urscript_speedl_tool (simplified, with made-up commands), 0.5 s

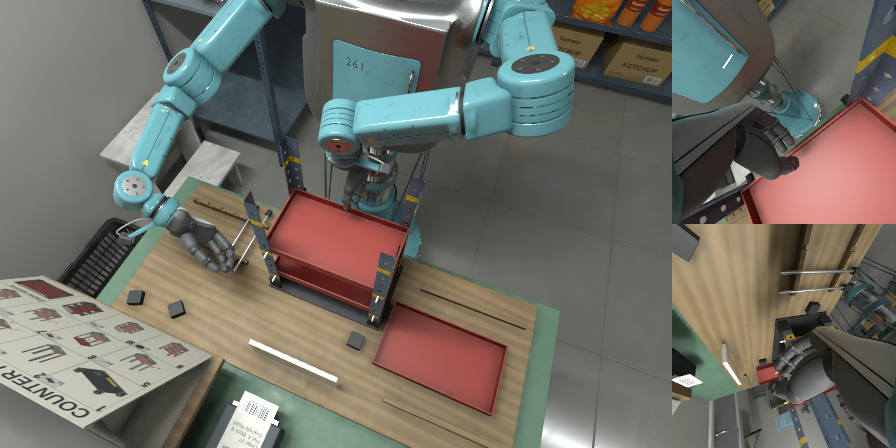R -244 761 350, 60 15 -78, 47 73 50, 16, tips 15 31 124, 24 62 125, 7 62 125. L 23 700 467, -15 91 -39, -33 -42 -85, 16, tips 15 -31 124, 24 -63 125, 6 -62 125. Base. Camera 1785, -1 86 51, 100 1 0

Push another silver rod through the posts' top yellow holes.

right: speedl(in_tool([0.000, 0.000, 0.000, 0.00, 0.00, 0.00]), a=5)
right: rq_move(211)
right: set_thumb([0.000, 0.000, 0.000])
right: set_index([0.000, 0.000, 0.000])
right: set_middle([0.000, 0.000, 0.000])
left: speedl(in_tool([0.000, 0.009, -0.020, 0.00, 0.00, 0.00]), a=5)
left: rq_move(212)
left: set_thumb([0.000, 0.000, 0.000])
left: set_index([0.000, 0.000, 0.000])
left: set_middle([0.000, 0.000, 0.000])
set_base([-0.001, -0.001, 0.000])
